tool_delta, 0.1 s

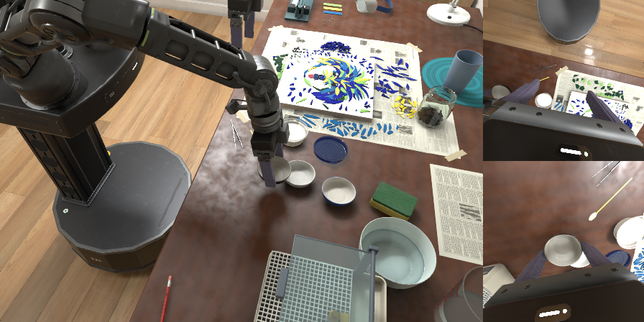R 83 664 542, 19 98 -5, 26 0 96, 84. L 6 499 821, 0 100 0, 26 0 97, 110. Camera 1490, 0 76 65, 100 0 0

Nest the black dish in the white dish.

R461523508500499500495 L500500500
